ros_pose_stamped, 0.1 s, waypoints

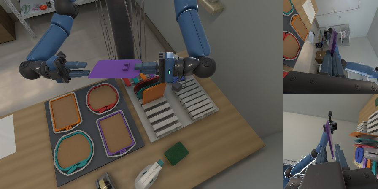R 495 -247 295, 35 93 11, 34 -2 -94, 24. L 568 -57 318, -35 -93 -11, -34 1 94, 5. Base. Camera 901 -142 741, -47 14 -87, 29 96 0
right_pose: {position: {x: 0.4949, y: -0.2471, z: 0.2947}, orientation: {x: -0.667, y: 0.011, z: -0.250, w: 0.702}}
right_gripper: {position: 0.0242}
left_pose: {position: {x: 0.5681, y: -0.0574, z: 0.3182}, orientation: {x: 0.703, y: -0.251, z: -0.013, w: 0.665}}
left_gripper: {position: 0.0046}
base: {forward: 0.0000, left: 0.0000, turn_left: 0.000}

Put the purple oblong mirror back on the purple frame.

right_pose: {position: {x: 0.5006, y: -0.2279, z: 0.2947}, orientation: {x: -0.666, y: 0.016, z: -0.251, w: 0.702}}
left_pose: {position: {x: 0.5681, y: -0.0567, z: 0.3189}, orientation: {x: 0.702, y: -0.252, z: -0.012, w: 0.665}}
left_gripper: {position: 0.0002}
base: {forward: -0.0001, left: 0.0004, turn_left: 0.000}
